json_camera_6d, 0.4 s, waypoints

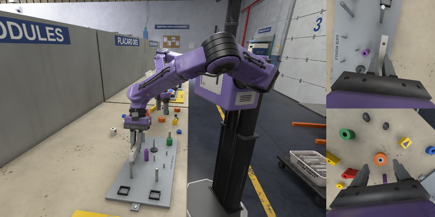R -7 11 1029, -1 94 35, 55 30 -78, 68. L -109 154 667, -6 100 6, -99 -7 13, 15. Base. Camera 1307, 2 -94 -35
{"right": {"position": [-0.007, 0.011, 1.029], "rotation": [0.832, -0.184, 0.523, 0.554, 0.302, -0.776], "gripper": 0.068}, "left": {"position": [-0.109, 0.154, 0.667], "rotation": [-0.136, 0.050, -0.989, -0.989, -0.068, 0.132], "gripper": 0.015}, "base": [0.000, 0.000, 0.000]}

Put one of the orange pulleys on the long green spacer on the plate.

{"right": {"position": [-0.007, 0.015, 1.031], "rotation": [0.835, -0.182, 0.519, 0.550, 0.296, -0.781], "gripper": 0.068}, "left": {"position": [-0.109, 0.157, 0.668], "rotation": [-0.135, 0.050, -0.990, -0.989, -0.071, 0.131], "gripper": 0.000}, "base": [0.000, 0.000, 0.000]}
